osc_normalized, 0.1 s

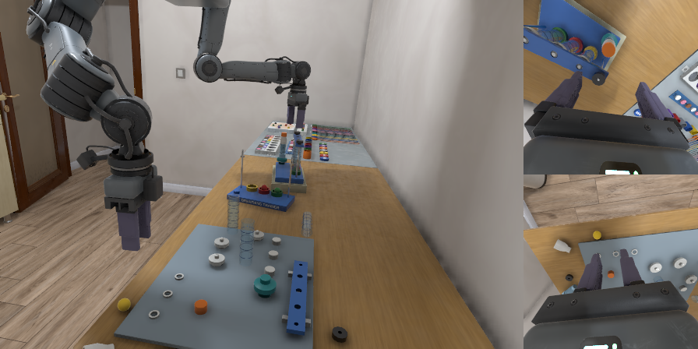R 93 -490 131, 0 0 -100, -7 100 0, 34. L 310 385 222, 0 0 -100, -42 91 0, 94. Base. Camera 375 -958 428, -13 94 -31, 99 16 6

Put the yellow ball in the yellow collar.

[-0.013, -0.064, -0.120, -0.003, -0.002, -0.022, 0.29, 0.000, 0.000, 0.000, 0.000, 0.000, 0.000, -1.00, 0.000, 0.000, 0.000]
